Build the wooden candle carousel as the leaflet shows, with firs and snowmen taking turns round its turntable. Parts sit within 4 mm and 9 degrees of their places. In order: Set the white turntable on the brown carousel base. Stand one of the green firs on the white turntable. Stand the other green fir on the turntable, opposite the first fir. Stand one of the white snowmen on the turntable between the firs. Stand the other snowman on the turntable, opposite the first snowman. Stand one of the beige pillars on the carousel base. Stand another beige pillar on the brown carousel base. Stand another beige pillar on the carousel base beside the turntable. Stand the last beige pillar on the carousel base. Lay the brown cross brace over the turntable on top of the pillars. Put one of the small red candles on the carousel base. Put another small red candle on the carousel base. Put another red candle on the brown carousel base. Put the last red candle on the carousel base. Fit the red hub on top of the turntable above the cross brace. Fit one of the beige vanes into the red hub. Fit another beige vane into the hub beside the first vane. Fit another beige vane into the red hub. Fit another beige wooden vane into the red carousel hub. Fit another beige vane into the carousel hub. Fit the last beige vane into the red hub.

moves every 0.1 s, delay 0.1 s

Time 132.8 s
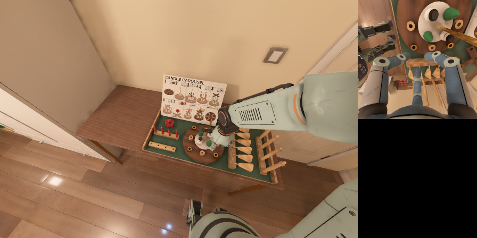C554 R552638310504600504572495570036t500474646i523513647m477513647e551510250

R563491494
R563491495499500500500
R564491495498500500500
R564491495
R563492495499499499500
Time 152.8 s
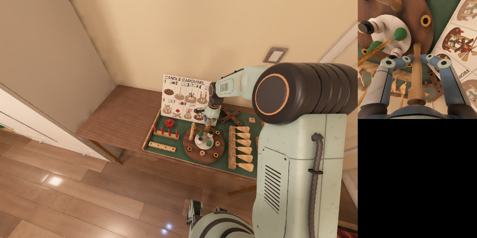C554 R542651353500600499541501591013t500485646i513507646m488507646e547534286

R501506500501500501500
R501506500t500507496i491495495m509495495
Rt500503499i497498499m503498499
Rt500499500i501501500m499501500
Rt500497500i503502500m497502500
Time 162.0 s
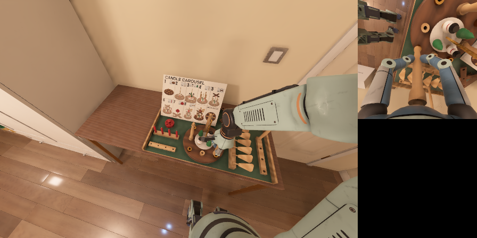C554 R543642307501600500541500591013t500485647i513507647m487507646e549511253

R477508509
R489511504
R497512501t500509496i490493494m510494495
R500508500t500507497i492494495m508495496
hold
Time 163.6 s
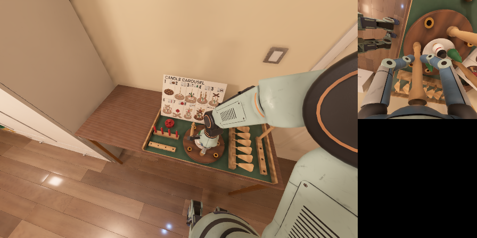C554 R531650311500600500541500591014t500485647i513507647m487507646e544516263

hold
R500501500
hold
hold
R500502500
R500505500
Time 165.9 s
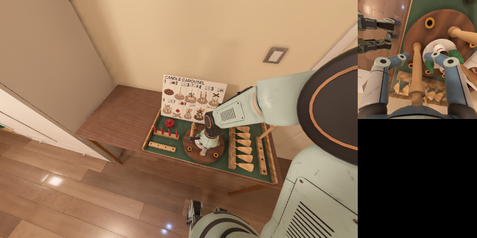C554 R532649311499600499541501591034t500475647i522513646m479512647e544515261

R500466500
R500465500i501500500m499501500
R504467500500499500500
R510468502500498500500
R527472506500495500500
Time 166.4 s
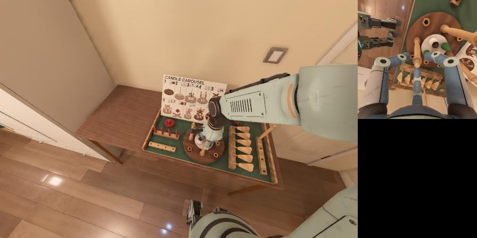C554 R532632311499600500540500592035t500475647i522513646m478513647e547510249

R543477511500494499500
R553487514499496499500
R558496515499497499500
R560502516
R559505516500499499500
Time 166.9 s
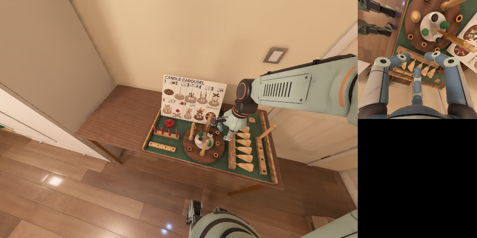C554 R555622317499600500532501595036t500475647i523513646m478513647e552509247

R553506514500499499500
R544505512500498499500
R530503508
R520502505501499498500
R520502505
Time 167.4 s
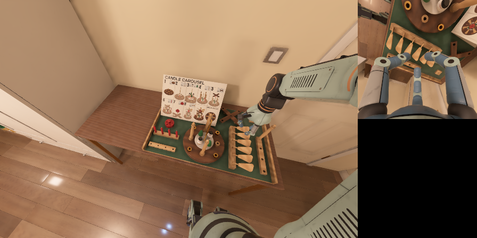C554 R582624324499600499530501595036t500475647i523513646m478513647e560513256

R526502507
R539504511500499500500
R550505514500498500500
R557506515500498499500
R558506515500498499500
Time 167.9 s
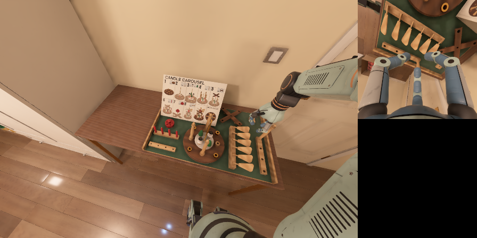C554 R602625330499600500528500596036t500475647i523513646m478513647e570520264

R555506514500498499500
R551507513500498499500
R539509511
R524511507
R511512503
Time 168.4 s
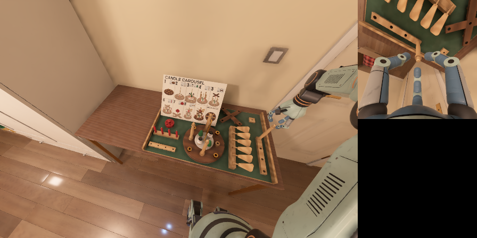C554 R627629336499600499525501597036t500475647i523513646m478513647e581530272

R502512501
R500508500
R500503500
hold
hold
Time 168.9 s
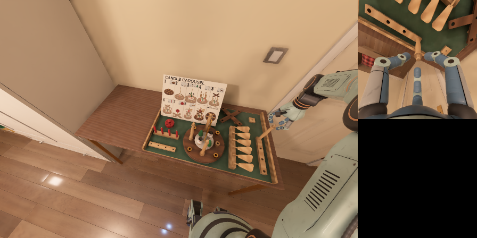C554 R630634337500600500525500597036t500475647i523513646m478513647e584533274

hold
R500506501
R500514502500499500500
R500525502
R500534501
R500539500
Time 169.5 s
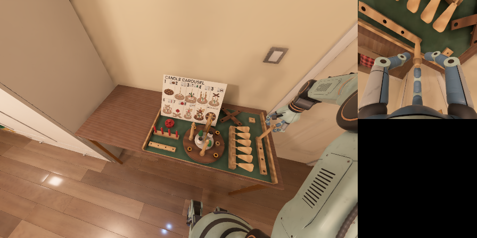C554 R630642337500600499524501597036t500475647i523513646m478513647e585535276

R500538500
R500533500
R500525500
R500515500
R500509500t500506499i496498500m504497500
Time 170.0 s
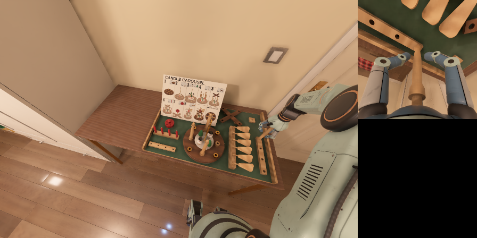C554 R630659337500600500524500597036t500475647i523513646m478513647e589544282

hold
R500504499t500506499i496498500m504497500
Rt500505500i496498500m505497500
Rt500504500i496498500
Rt500504500i496498500m505498500
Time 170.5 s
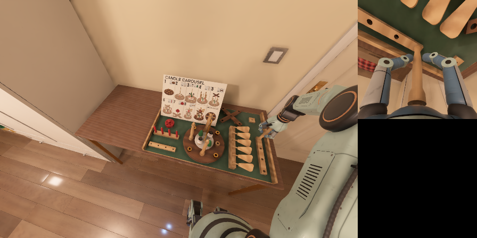C554 R630660338500600500524500597021t500483646i517510646m484509647e589544282

Rt500499500i496498500m505497500
Rt500499500i496498500m505497500
Ri496498500m505497500
Rt500503499i497499498m503498498
Rt500507497i493496496m508496495
Rt500510496i488493493m512493492
Rt500510496
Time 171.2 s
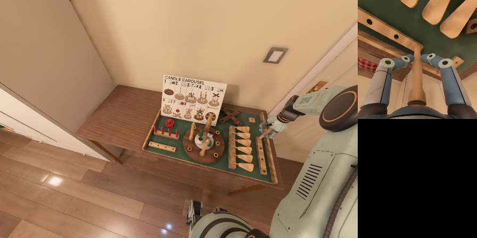C554 R630660338501600500524500597014t500484646i513508646m488507646e589544282

R499503500t500509496m512493493
R499497500
R499489500
R495479499
R487473498
R472470496
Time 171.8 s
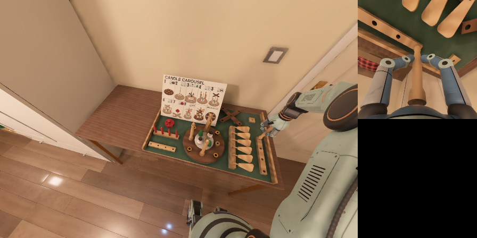C554 R627652337501600500524500597014t500484646i513508646m488507646e586539279

R457471494
R447476493
R442483493
R440488492
R439490491
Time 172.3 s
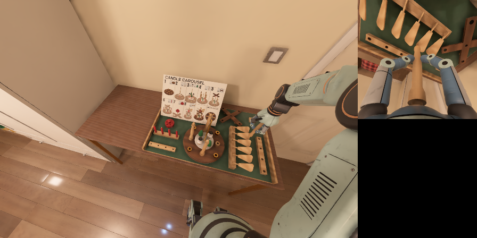C554 R602641334501600500524500597014t500484646i513508646m488507646e573527273

R439490490
R439491490
R439498490
R442506491
R454515493
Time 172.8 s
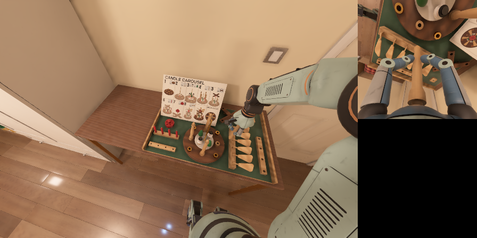C554 R569638328501600500524500597014t500484646i513508646m488507646e558518265

R469521495
R484522497
R495517499i490492494m511494494
R500509500
R500503500
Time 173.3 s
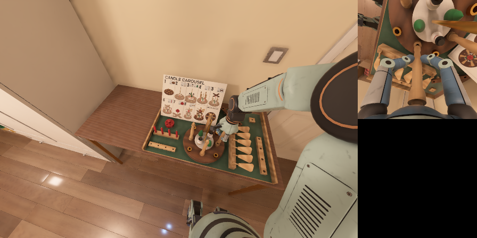C554 R558647326501600499524500597014t500484646i513508646m488507646e554520268

hold
R500500500
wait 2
R500502501
R500503501
R500503501
R500503500
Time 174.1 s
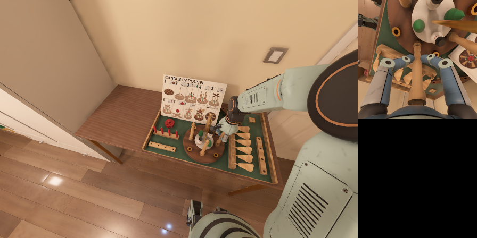C554 R558648327500600499524500597014t500484646i513508646m488507646e554520270

R500504500
R500504500
R500504500t500510495m511495494
R500504500
hold
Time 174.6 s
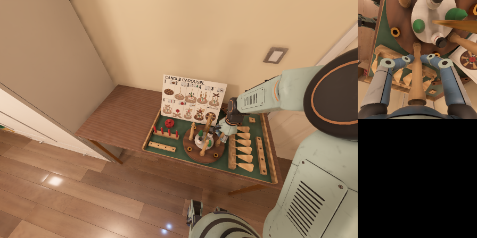C554 R558651327500600499524500597014t500484646i513508646m489507646e554522271

hold
hold
R500502500
R500505500i490493494m509494495
R500506500
R500506501t500508496i492495495m507495496
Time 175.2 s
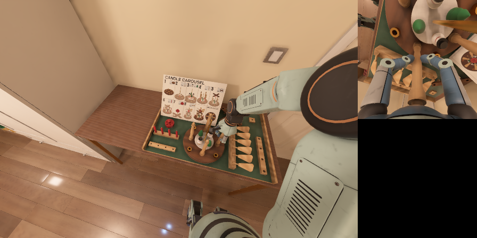C554 R558652327500600499524501597014t500484646i513508646m489508646e554522272

Rt500503499i497498499m503498499
Rt500499500i501500500m499501500
Rt500497500i503502500m497502500
Rt500495500i505502500m496503500
Rt500492500i508504500m491505500
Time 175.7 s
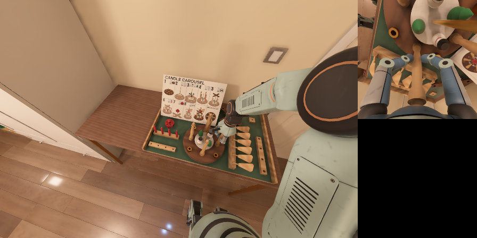C554 R558653327500600499524500597017t500482647i514509646m488508647e554523273

Rt500494500i506503500m492504500
Rt500497500
hold
hold
hold
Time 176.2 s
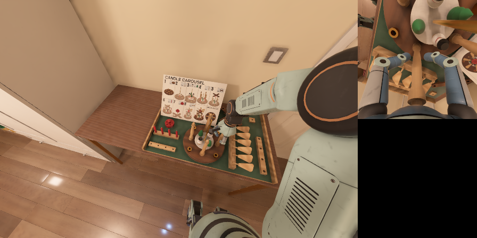C554 R558653327500600499524500597034t500475647i521512646m479513646e554523273

hold
R500494500
R500486500
R500476500
R500468499
R500465499
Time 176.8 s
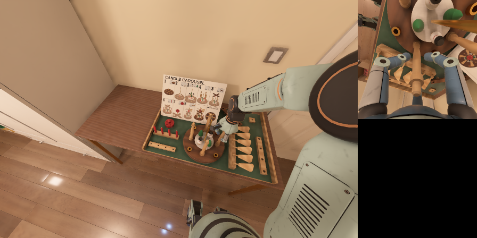C554 R558644327500600500524500597034t500475647i521512646m479513646e554518267

R500465500t500494500i505503500m494503500
R501466502499499500500t500482500i516509500m484509500
R505470504500498500500t500476500i521512500m479512500
R514483510500500500500
R523496519500503500500i510506500
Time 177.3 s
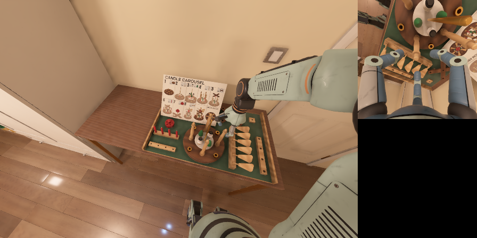C554 R561628329500600500523500597076t500453647i539523646m461523647e554514259

R530510530500507500500
R534519539500511500500
R534525543500513500500
R533529544501513499500
R530531544501513499500
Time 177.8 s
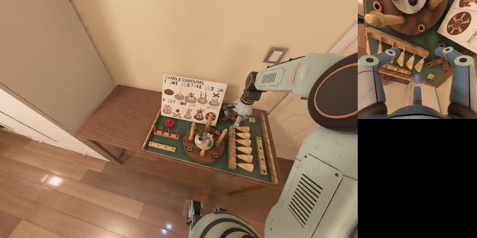C554 R578638349500600499541501591083t500450647i543525647m457525646e562528278

R529532544501514500500
R529532544501514500500
R529533544501514499500
R526532542502513499500
R524531539502512499500
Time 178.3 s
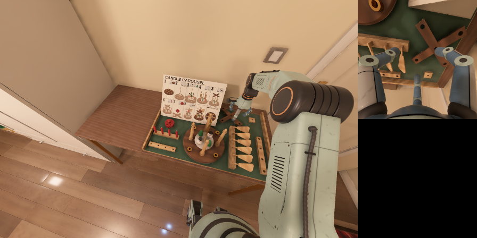C554 R592653371500600499561501579083t500450647i543525647m457525646e570550294

R518528530501509499500
R512524521501506499500
R506519511502503500500
R502515503
R500508500
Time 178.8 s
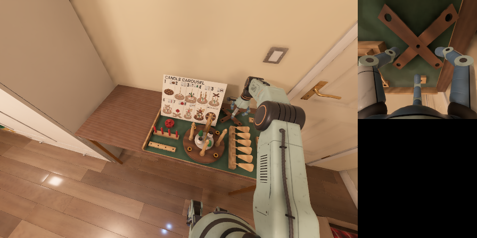C554 R599667382500600500570500571083t500450647i543525647m457525646e575576304

hold
hold
hold
hold
R500504501
R500509501
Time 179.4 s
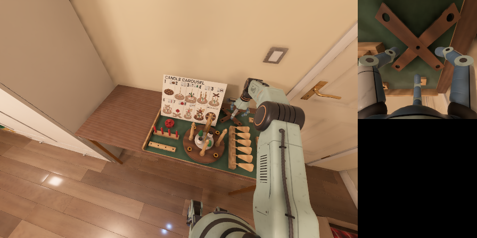C554 R599667382500600500570500571083t500450647i543525647m457525646e575576304

R499514501
R499517501
R500515501
R500511501t500505500i496497500m504497500
R500505500500500500500
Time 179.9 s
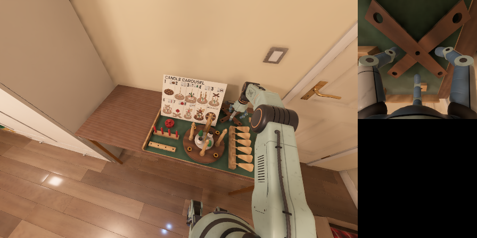C554 R599675383500600500570500571083t500450647i543525647m457525646e575582305

R500503500t500505500i496497500m504497500
Rt500505500i496498500m504498500
Rt500505500i495498500m504498500
Rt500505500m504498500
Rt500505500i496498500m504498500
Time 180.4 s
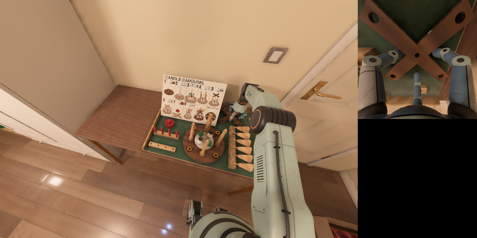C554 R599676383500600500570500571070t500458647i538522647m462522647e575583305

Rt500505500i496497500m504498500
Rt500505500i496497500m504498500
Rt500505500i496497500m504497500
Rt500501500i495498500m504497500
Ri499500500m504497500
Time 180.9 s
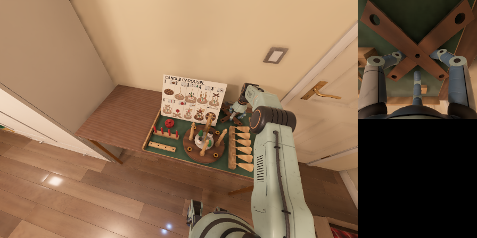C554 R599676383500600500570500571057t500465647i532519647m468518647e575583305

Rm504498500
Ri501500500m504498500
Rm504498500
Rm504498500
Rm504498500
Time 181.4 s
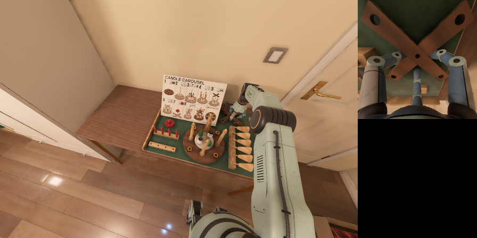C554 R599676383500600500570500571053t500464647i532519647m473515647e575583305

Rm504498500
Rm504498500
Rm504498500
Rm504498500
Rm504497500
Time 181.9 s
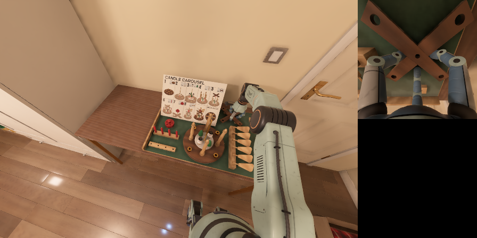C554 R599676383500600500570500571049t500464647i532519647m479512647e575583305

Rm504497500
Rm504497500
Rm504498500
Rm505498500
Rm505498500
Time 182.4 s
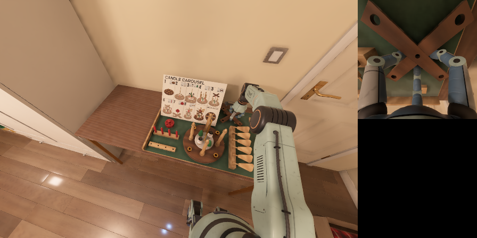C554 R599676383500600500570500571045t500464647i532519647m484509647e575583305

Rm505497500
Rm505497500
Rt500501500i499499500m501499500
Rt500506498i493496498m505497496
Rt500510497i488493496m510494493
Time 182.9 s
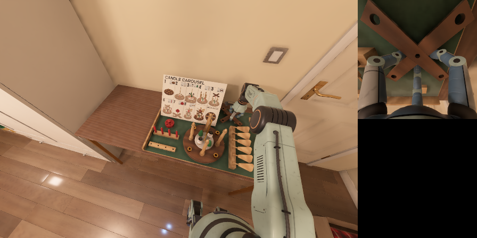C554 R599676383500600500570500571041t500464647i532519647m489507647e575583305

Rt500513496i485491495m513492491
R500499500
R500494499
R500488498m512493493
R499480495500499500500
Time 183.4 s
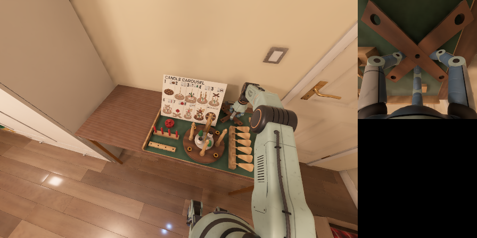C554 R599674383500600500570500571038t500466646i530518646m490506646e575581305

R498471490500497500500
R497461480499496500500
R495453471499496500500
R490452465499497501500
R485452463499497501500
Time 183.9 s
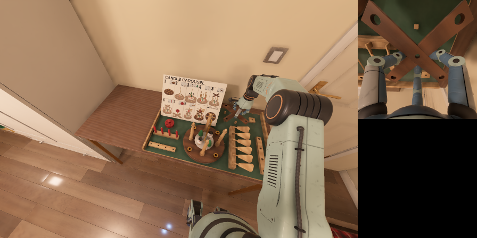C554 R596652371500600500566500575038t500466646i530518646m490506646e572553295

R476455465499493500500
R467458469499488500500
R460460474499485500500
R458461477499484500500
R456461478499484500500
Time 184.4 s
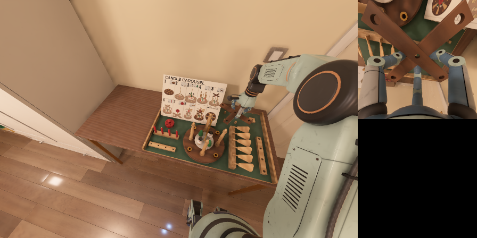C554 R579630354501600501548499588038t500466646i530518646m490506646e562528278

R455462478499485501500
R454463477499487501500m511492494
R454464477499488500500
R452467475499485500500
R452475475499483501500
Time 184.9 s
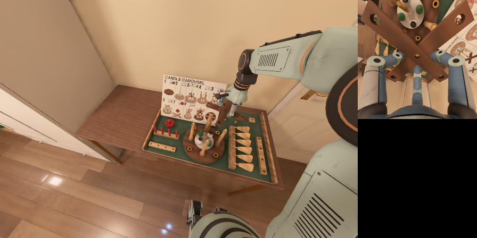C554 R556612343501600501526499596038t500466646i530518646m490506646e553517264

R461493480498482501500
R472509487499483501500
R484516494499489501500
R494515497
R500509499
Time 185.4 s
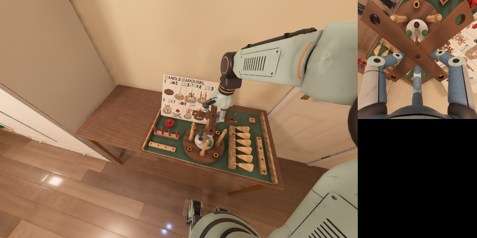C554 R541612335500600499500501600038t500466646i530518646m490506646e548513256

hold
R500500501
hold
hold
hold
R500503498
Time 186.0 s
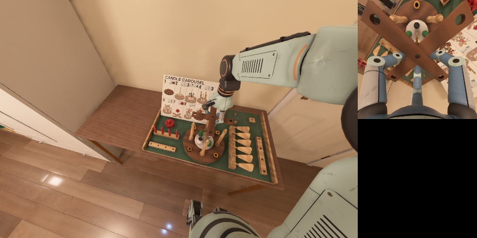C554 R541614335500600499500501600038t500466646i530518646m490506646e548513257

R499506497
R499506499501499500500
R500505500
R500504500
R500504500
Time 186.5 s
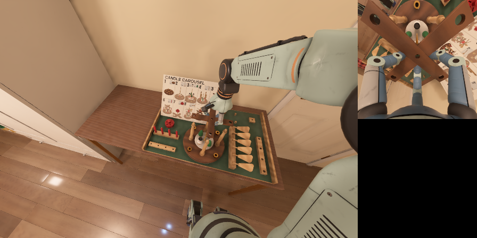C554 R541616334500600500499500600038t500466646i530518646m490506646e548513258

R500504500
R500504500
hold
hold
hold
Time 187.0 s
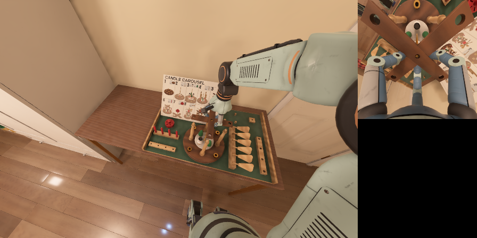C554 R541618334500600500499500600038t500466646i530518646m490506646e548514258

R500505500
R500511499
R500516500
R500517500
R500516500
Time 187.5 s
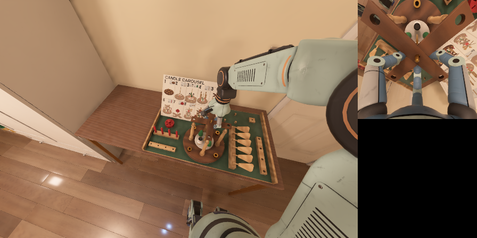C554 R541624334500600500499500600038t500466646i530518646m490506646e548515261

R500513500
hold
R500502499
hold
hold
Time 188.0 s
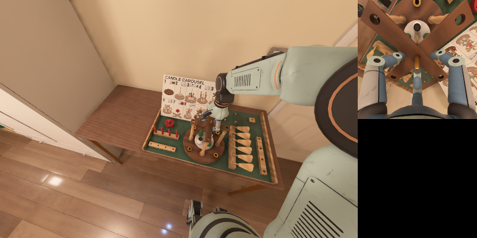C554 R541628334500600500499500600038t500466646i530518646m490506646e548516263

hold
R500501500
R501502499
R501503499
R500503499
R500503499
R500503500
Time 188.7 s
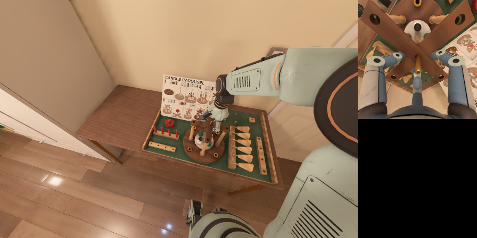C554 R541629334500600500499500600038t500466646i530518646m490506646e548516263

R500504500
R500503500
R500502500i488491496m511491492
hold
hold
